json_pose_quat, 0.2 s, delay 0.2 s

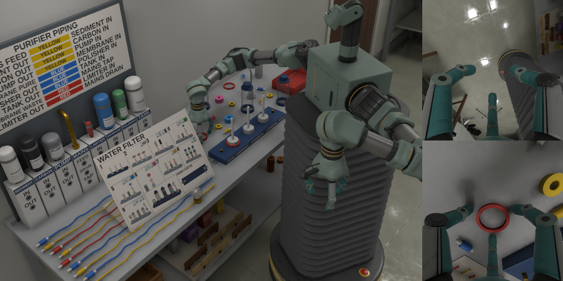R 483 -381 815, 0 0 -100, -71 70 0, 77, tips 0 -47 147, 41 23 147, -40 23 147. L 346 433 1121, 1 0 -100, 64 -77 1, 69, tips 0 43 147, 37 -21 147, -37 -21 147. Base. Camera 888 1199 2017, -22 -77 -60, -95 32 -6
{"right": {"position": [0.483, -0.381, 0.815], "rotation": [0.000, -0.386, 0.923, 0.001], "gripper": 0.077, "thumb": [0.000, -0.047, 0.147], "index": [0.041, 0.023, 0.147], "middle": [-0.040, 0.023, 0.147]}, "left": {"position": [0.346, 0.433, 1.121], "rotation": [0.002, 0.940, 0.342, 0.002], "gripper": 0.069, "thumb": [0.000, 0.043, 0.147], "index": [0.037, -0.021, 0.147], "middle": [-0.037, -0.021, 0.147]}, "base": [0.000, 0.000, 0.000]}

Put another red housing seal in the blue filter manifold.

{"right": {"position": [0.482, -0.381, 0.813], "rotation": [0.001, -0.385, 0.923, 0.000], "gripper": 0.076, "thumb": [0.000, -0.043, 0.147], "index": [0.037, 0.022, 0.146], "middle": [-0.037, 0.021, 0.147]}, "left": {"position": [0.345, 0.433, 1.121], "gripper": 0.070, "index": [0.037, -0.022, 0.147], "middle": [-0.037, -0.022, 0.147]}}
